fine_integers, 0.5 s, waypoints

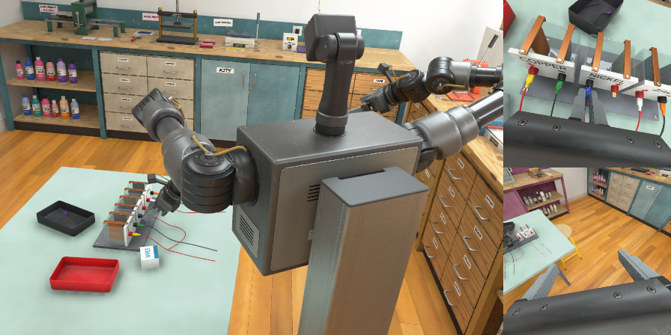R 438 -374 405, 78 31 -55, 48 -86 18, 110. L 561 286 46, 31 57 -76, 88 -47 0, 9. Base. Camera -654 527 880, 79 -39 -47, -41 -91 6
43762,-37369,40504,-25750,-7988,-14515,11000,56121,28564,4637,-22787,-13681,-8403,875,0,0,0

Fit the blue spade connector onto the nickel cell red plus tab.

43566,-37557,40521,-25730,-7976,-14544,11000,57794,25252,4655,-22884,-13729,-8243,0,-29,0,-8
